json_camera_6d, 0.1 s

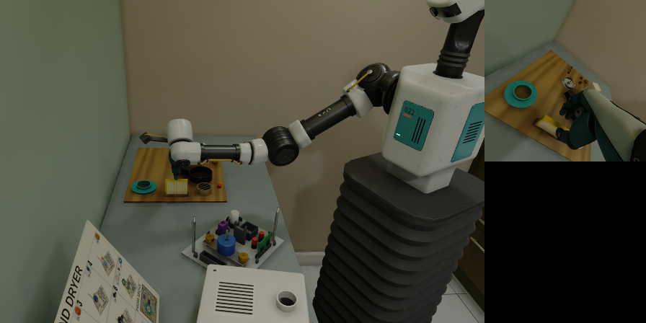R -224 37 1266, -8 88 48, -12 -48 87, 24, tips 15 28 124, 24 66 125, 6 66 125, -10 40 66, -21 39 59. Base. Camera 761, 8 -87 -48
{"arm": {"position": [-0.224, 0.037, 1.266], "rotation": [-0.990, -0.013, -0.140, -0.116, -0.483, 0.868], "gripper": 0.024, "thumb": [0.015, 0.028, 0.124], "index": [0.024, 0.066, 0.125], "middle": [0.006, 0.066, 0.125], "ring": [-0.010, 0.040, 0.066], "little": [-0.021, 0.039, 0.059]}, "base": [0.000, 0.000, 0.000]}

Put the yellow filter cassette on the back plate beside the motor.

{"arm": {"position": [-0.224, 0.039, 1.267], "rotation": [-0.990, -0.013, -0.140, -0.116, -0.483, 0.868], "gripper": 0.024, "thumb": [0.015, 0.027, 0.125], "index": [0.024, 0.066, 0.125], "middle": [0.006, 0.066, 0.125], "ring": [-0.010, 0.040, 0.066], "little": [-0.021, 0.039, 0.059]}, "base": [0.000, 0.000, 0.000]}
